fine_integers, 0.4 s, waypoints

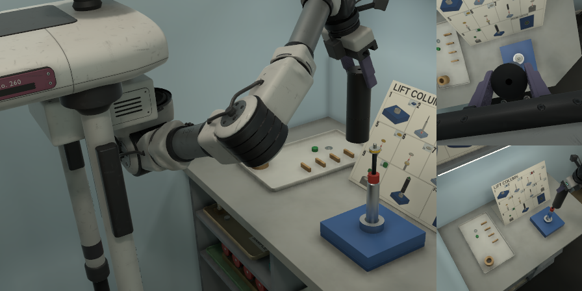R 667 -171 409, 38 -1 -92, -4 -100 -1, 49. Base. Camera -106 -1036 819, 40 81 -43, 87 -48 -8
66670,-17110,40856,30804,-668,6109,4915,0,0,0

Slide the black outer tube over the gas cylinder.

66622,-18451,41056,30780,-738,6095,3913,1,12,2
